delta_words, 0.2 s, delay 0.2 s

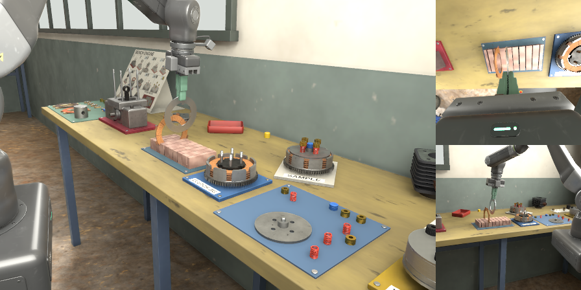R -104 178 1006, -6 99 9, 61 11 -79, 1. Base. Camera 360, 0 31 95, 100 -2 0

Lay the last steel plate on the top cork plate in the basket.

R right 37 down 15 near 53 tipaway 14 cw 3 tipleft 9 close 1 B500500500
